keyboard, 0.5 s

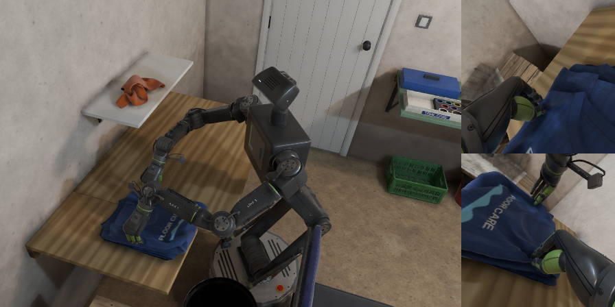R -250 1247 1162, -4 100 -7, -45 -8 -89, 0, tips 15 40 125, 22 50 126, 3 48 126, -13 47 122, -27 49 109. L -288 1247 922, 3 100 3, 60 -4 80, 0, tips 16 -36 126, 22 -53 126, 3 -51 127, -13 -47 122, -28 -49 110. Base. Camera 1327, 5 65 76, 100 -7 0

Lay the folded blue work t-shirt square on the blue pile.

R> a4 r5 w2 L> a5 r5 w1 k1 x1
